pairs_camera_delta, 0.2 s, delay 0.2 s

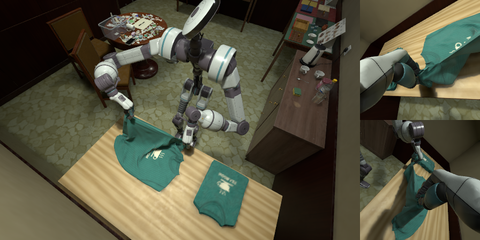R -346 -41 1111, -11 62 78, 86 45 -24, 0, tips 15 58 150, 30 71 156, 5 76 157. L 47 166 1215, 0 49 87, 13 -86 49, 0, tips 13 -58 150, 32 -63 154, 5 -73 159. Base. Camera 2012, 5 -56 -83

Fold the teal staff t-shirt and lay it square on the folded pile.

R: position x=-1 y=-4 z=+0 rotation rx=-0.2 ry=-0.1 rz=+0.1 thumb thumb_x=+10 thumb_y=+28 thumb_z=-14 index index_x=-1 index_y=-30 index_z=-14 middle middle_x=+1 middle_y=-21 middle_z=-10 | L: position x=-4 y=-7 z=-7 rotation rx=-0.7 ry=-0.2 rz=-0.5 thumb thumb_x=+14 thumb_y=-31 thumb_z=-17 index index_x=-4 index_y=+25 index_z=-12 middle middle_x=+2 middle_y=+24 middle_z=-13 | base forward=+0 left=+0 turn_left=+0.0
